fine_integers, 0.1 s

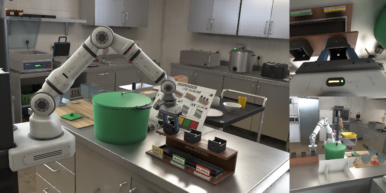R 581 -308 141, 21 3 -98, -14 99 0, 57. Base. Camera -387 -1312 641, 60 76 -25, 79 -61 5
58076,-30815,14090,-2108,29190,249,5677,0,0,0

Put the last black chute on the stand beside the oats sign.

58052,-30784,13429,-2090,29174,247,4682,13,0,0
